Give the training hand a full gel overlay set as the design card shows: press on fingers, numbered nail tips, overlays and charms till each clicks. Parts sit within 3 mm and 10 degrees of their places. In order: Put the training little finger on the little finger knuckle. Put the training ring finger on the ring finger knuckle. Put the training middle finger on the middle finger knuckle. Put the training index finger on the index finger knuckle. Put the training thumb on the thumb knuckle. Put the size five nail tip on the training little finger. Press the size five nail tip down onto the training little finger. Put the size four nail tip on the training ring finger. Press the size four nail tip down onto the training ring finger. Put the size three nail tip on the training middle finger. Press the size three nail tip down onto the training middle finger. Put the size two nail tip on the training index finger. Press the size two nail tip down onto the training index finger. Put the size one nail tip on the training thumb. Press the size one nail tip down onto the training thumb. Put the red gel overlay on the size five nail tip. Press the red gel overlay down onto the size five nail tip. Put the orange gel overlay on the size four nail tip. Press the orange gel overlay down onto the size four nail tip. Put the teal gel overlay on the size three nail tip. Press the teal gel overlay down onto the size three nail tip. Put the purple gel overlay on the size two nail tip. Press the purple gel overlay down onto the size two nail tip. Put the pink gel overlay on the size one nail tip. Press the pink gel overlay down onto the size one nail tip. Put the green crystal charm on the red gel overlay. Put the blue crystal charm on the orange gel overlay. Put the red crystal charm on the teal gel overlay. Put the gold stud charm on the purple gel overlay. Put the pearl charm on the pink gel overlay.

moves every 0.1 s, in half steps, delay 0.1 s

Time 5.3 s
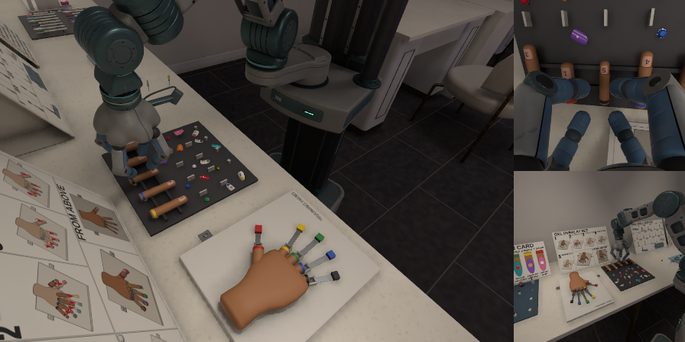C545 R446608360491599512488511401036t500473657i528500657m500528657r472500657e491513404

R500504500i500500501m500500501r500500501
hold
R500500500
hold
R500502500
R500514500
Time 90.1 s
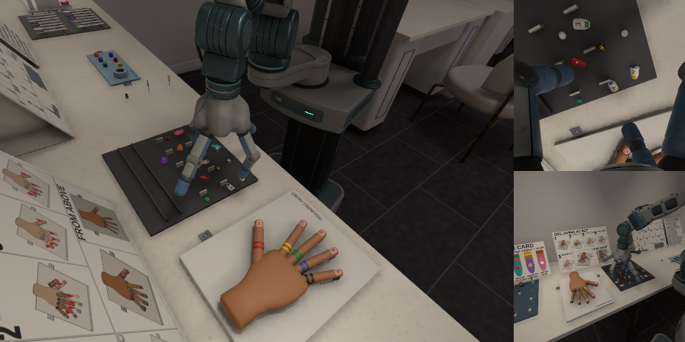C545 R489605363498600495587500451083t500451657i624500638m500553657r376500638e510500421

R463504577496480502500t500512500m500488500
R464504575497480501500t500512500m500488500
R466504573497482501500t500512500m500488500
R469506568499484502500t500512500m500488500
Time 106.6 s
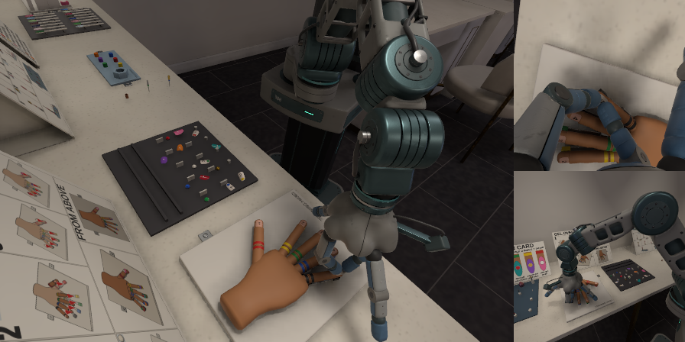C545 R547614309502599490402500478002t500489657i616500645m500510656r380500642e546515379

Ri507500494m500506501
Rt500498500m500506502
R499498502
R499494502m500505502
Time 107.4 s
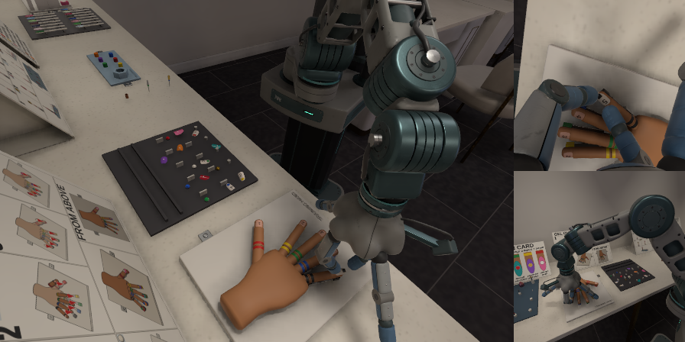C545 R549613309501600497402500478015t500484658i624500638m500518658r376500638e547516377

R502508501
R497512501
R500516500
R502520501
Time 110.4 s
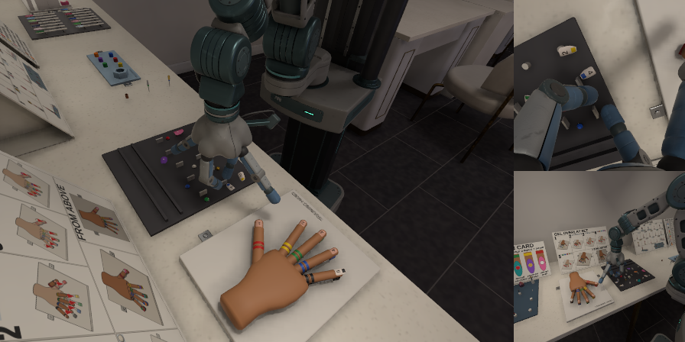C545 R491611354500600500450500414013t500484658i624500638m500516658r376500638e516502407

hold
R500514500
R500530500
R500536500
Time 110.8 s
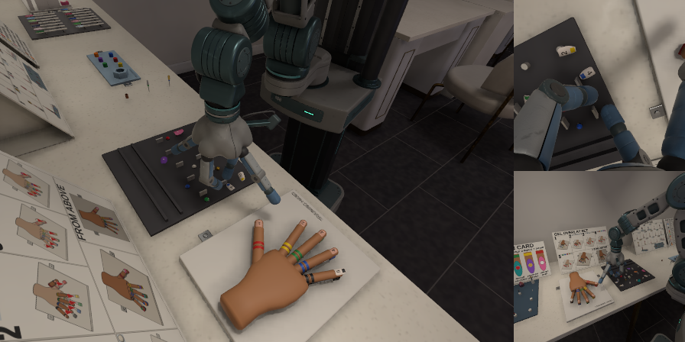C545 R491612354500600500450500414013t500484658i624500638m500516658r376500638e516503406

R499532502
R499524502
R502516501
R505508503
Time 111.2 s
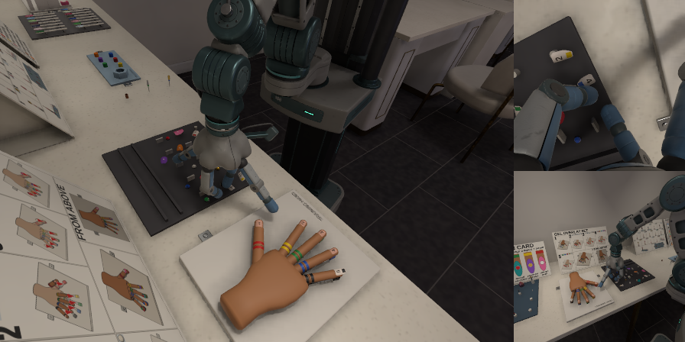C545 R491619355500600500450500414013t500484658i624500638m500516658r376500638e514504402

R509502508
R509500511
R509500508
R509500508
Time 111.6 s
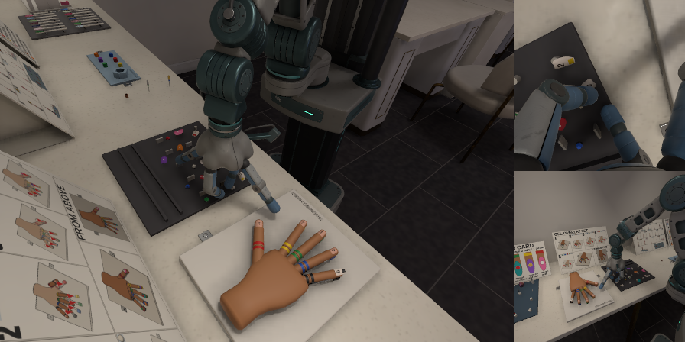C545 R493620356500600500450500414013t500484658i624500638m500516658r376500638e515504403

R509500508
R506500506
hold
R500492500
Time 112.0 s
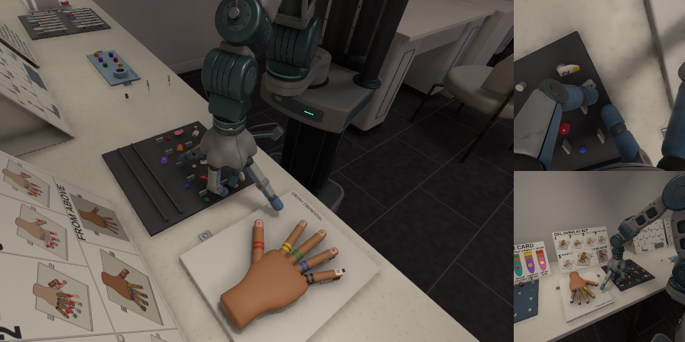C545 R494620357500600500450500414012t500484657i624500638m500516658r376500638e516504404

R498482499
R497470498
R497464498
R498466499
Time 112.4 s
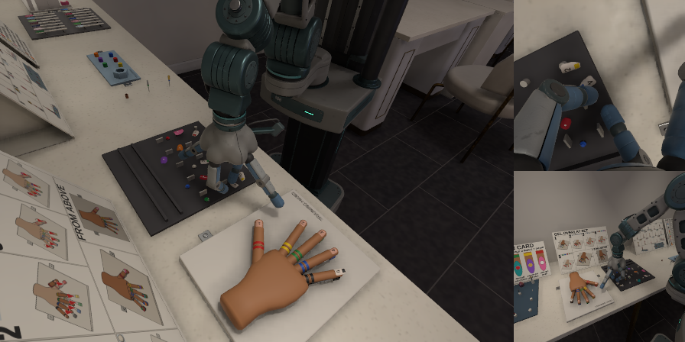C545 R494616357500600500450500414012t500484657i624500638m500516658r376500638e516503406

R500474500
R500484500
hold
hold
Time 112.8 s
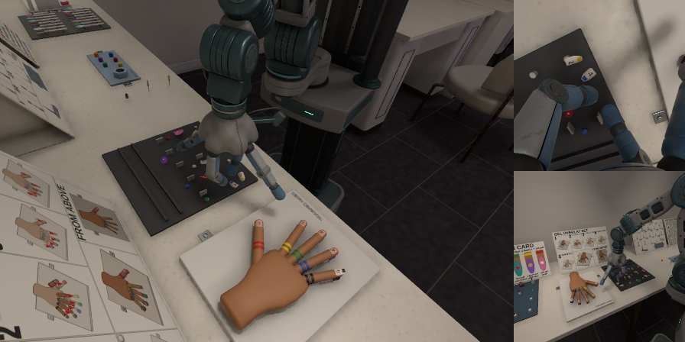C545 R494611357500600500450500414012t500484657i624500638m500516658r376500638e518501409

hold
R502500501500486500500t500502499m500496498
R502500504499470497500t500506498i498500502m500491496r502500502
R503500507499454497500t500502499i499500500m500496498r501500500
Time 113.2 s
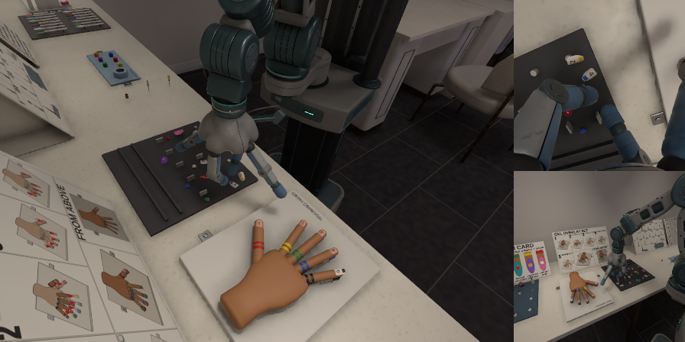C545 R494611357500600500455500410010t500485657i624500638m500514657r376500638e518501409

R502500508498442496500t500505498i498500502m500493497r502500502
R506500509499428494500t500498501i501500499m500504502r499500499
R505500511500420493500t500501500i500500501m500499500r500500499
R506500509502416494500t500504498i495500504m500495497r503500503
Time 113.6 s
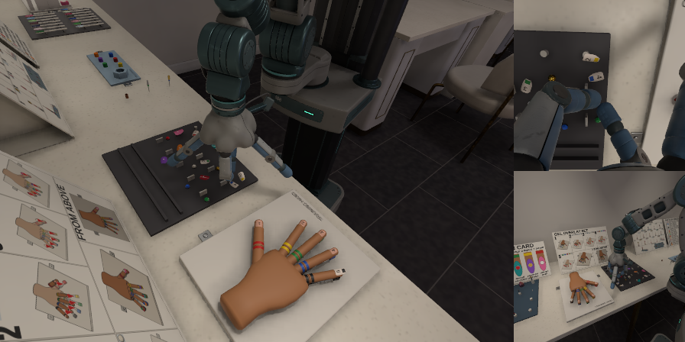C545 R495611359504600500500500400003t500488656i623500639m500510655r377500639e516501411

R505500511502414494500i493500506m500492496r507500506
R508500510503420495500t500497502i502500498m500504503r498500499
R506500509502430497500
R506500506502440497500m500506503
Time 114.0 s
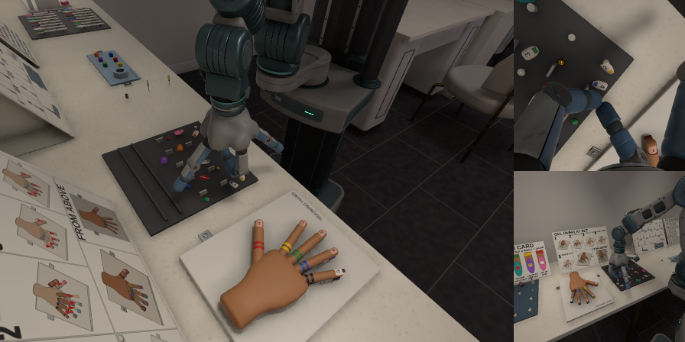C545 R496611361507600505556500417001t500489656i620500641m500509655r379500641e512502412

R503500507502452497500
R502502504502464497500
R501502503501476498500
R502500501500488500500
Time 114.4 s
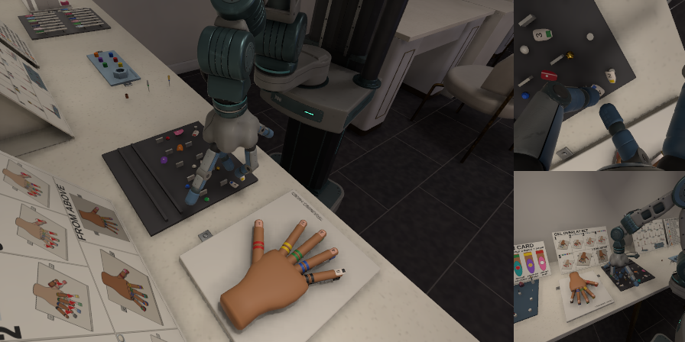C545 R497611362507599508580500439008t500487658i624500638m500513657r376500638e511502411

R502500501
hold
hold
hold
R501518498
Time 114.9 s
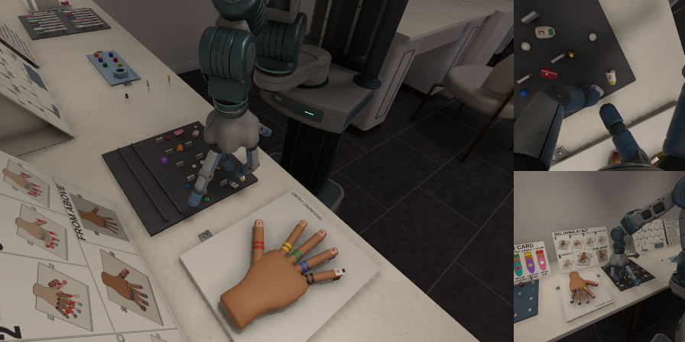C545 R497611362506599508581500442008t500487658i624500638m500514657r376500638e511502411

R501536498
R501540498
R500532500
R502522501
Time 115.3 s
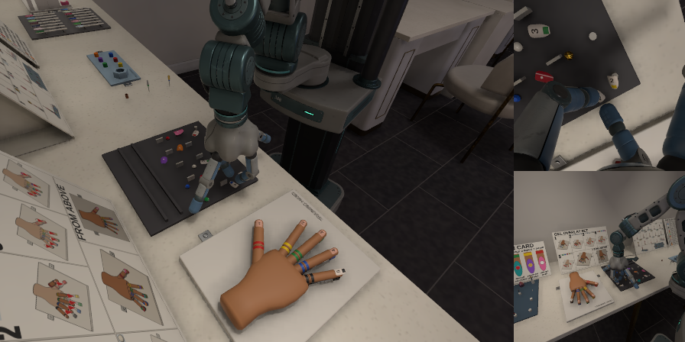C545 R497617362506599508581500442008t500487658i624500638m500514657r376500638e510504408

R500514500
hold
hold
hold
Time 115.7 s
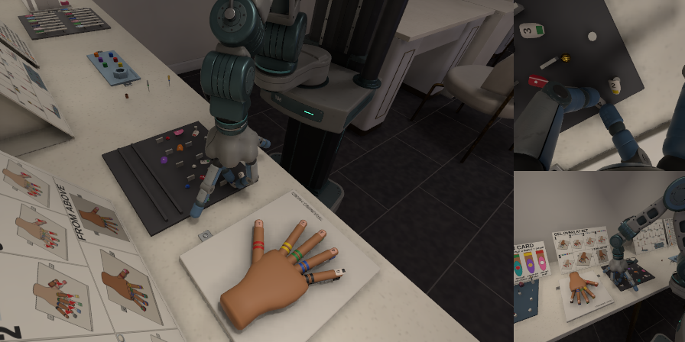C545 R498620362506599508581500442007t500487657i624500638m500514657r376500638e510505406

Rt500505500m500495500
hold
Rt500505500m500495500
Rt500501500m500499500
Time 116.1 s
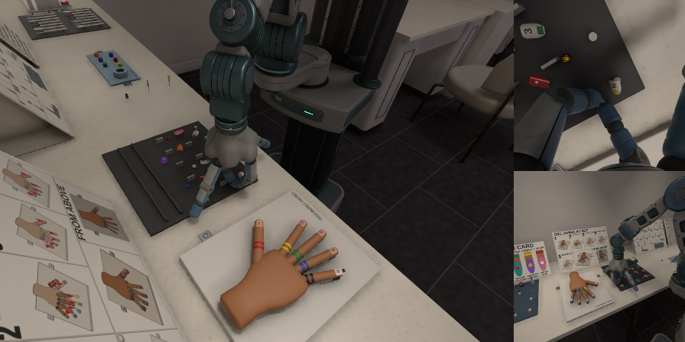C545 R497620362506599508581500442002t500490658i624500638m500511658r376500638e510505406

Rt500503498i498500502m500496498r501500501
Ri495500505m500496497r503500503
Ri494500506r504500503
Ri496500503r504500503
R501490498
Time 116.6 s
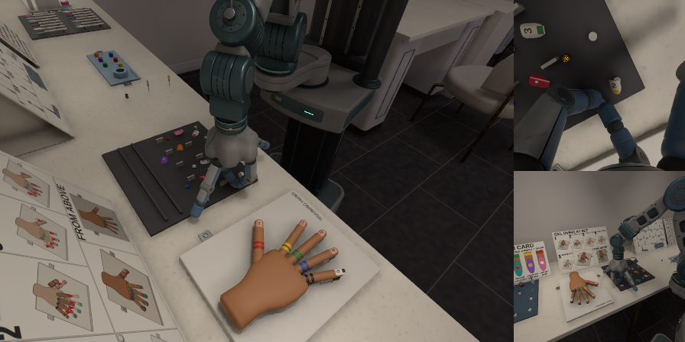C545 R498620362506599508581500442001t500490658i620500642m500511658r379500641e510505406

R501470498500502500500r505500504
R513454492500514500500
R527446477500532500500
R544450462500550500500
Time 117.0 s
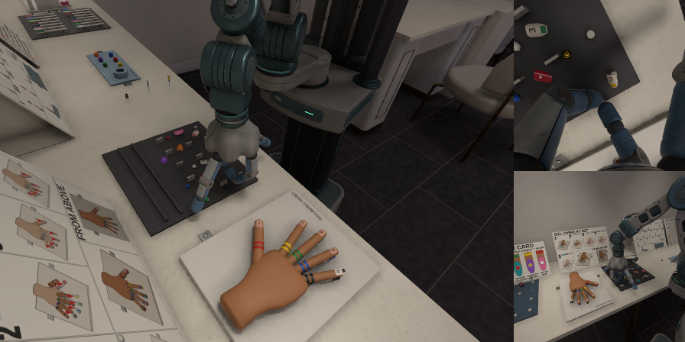C545 R498614361506599508579500439001t500491657i619500643m500511657r383500644e511503409

R558458450501566498500
R567468443501576498500
R569478440501580498500
R569484440500582500500
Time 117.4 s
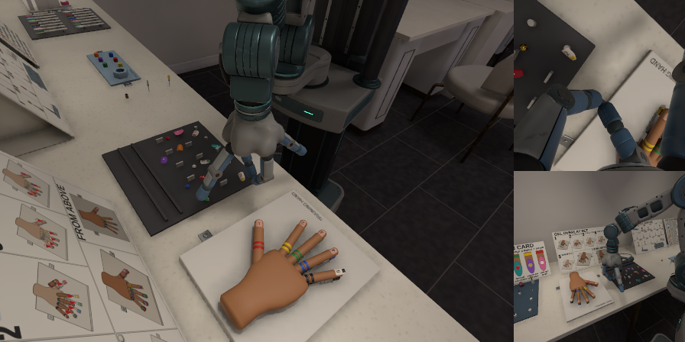C545 R510605352509599504545500411001t500491657i619500643m500511657r385500645e518502408

R569490440500582500500
R569494440500582500500
R570498441500580500500
R568500442498578499500
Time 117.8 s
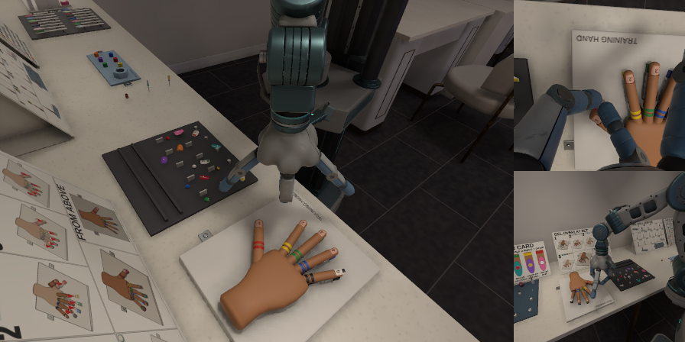C545 R524603339510599499487500401001t500491657i619500643m500511657r385500645e527503401

R565504445498576499500
R561508449498572499500
R554512455500564500500
R548516460500554500500
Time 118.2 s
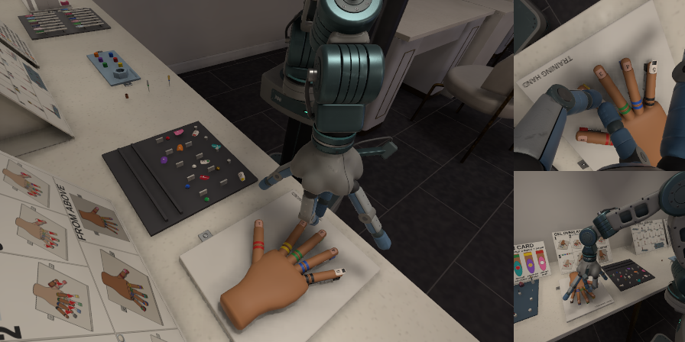C545 R538604327508599494437501423001t500491657i619500643m500511657r385500645e536505394

R539518466497546501500
R529524474497534501500
R517532485498520499500
R507534493500510500500
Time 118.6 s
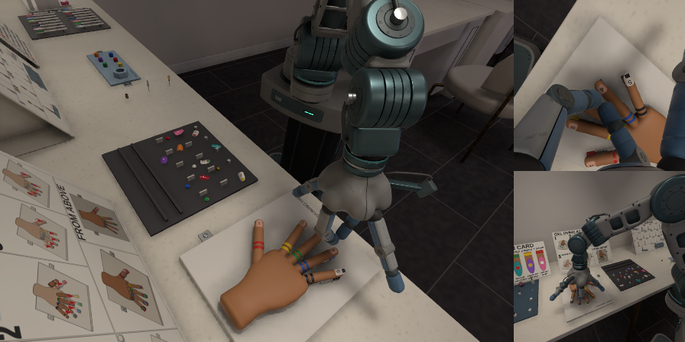C545 R546608320505599491414500448001t500491657i619500643m500511657r385500645e543508388

R501526498
R502514501
R499506502
hold
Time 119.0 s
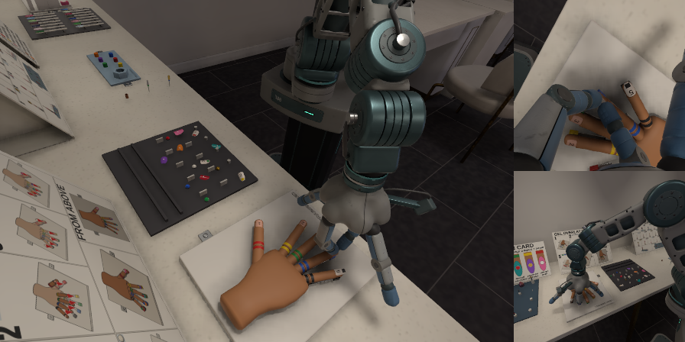C545 R547613319505600491412500452001t500491657i619500643m500511657r385500645e544510385

hold
Rt500502499m500497499
Rt500498500i502500498m500501500r496500497
Rt500495500i505500496m500504500r492500494
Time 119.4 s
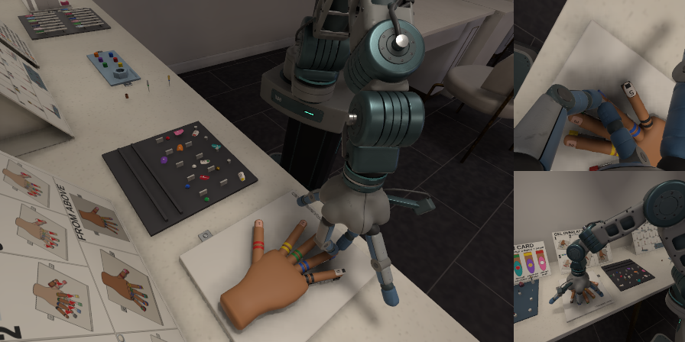C545 R547613319505599491412500452000t500491657i619500643m500510657r385500645e544510385

Rt500494500i505500495m500506500r492500493
Rt500494500m500506501
Rt500497500m500506501
R500498500t500499500m500505502
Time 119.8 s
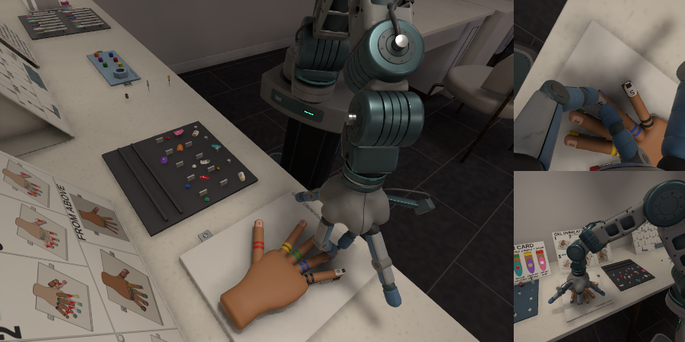C545 R547613319505599491412500452009t500485657i623500639m500513656r377500639e544510385

R500494500m500505502
R506492502505500503500
R514494507513500509500m500500501
R518500509516500508500m500498499
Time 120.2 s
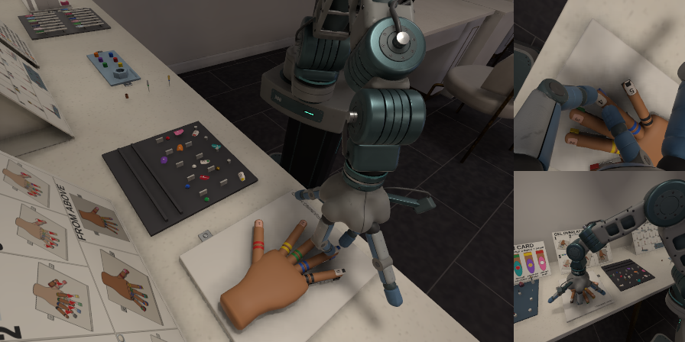C545 R547612319504600492412500452015t500484657i624500638m500518658r376500639e544510385

R513504506511500505500m500498499
R502506501503500502500
R499512502
R500516500
